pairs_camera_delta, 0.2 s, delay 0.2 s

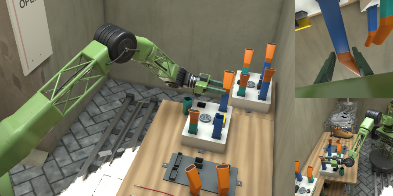R 364 -39 1548, 94 24 -23, 33 -55 77, 48. Base. Camera 1049, 1 -81 -58

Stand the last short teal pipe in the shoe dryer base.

position x=-59 y=-6 z=+23 rotation rx=+4.1 ry=-13.8 rz=+7.8 | base forward=+0 left=+0 turn_left=+0.0
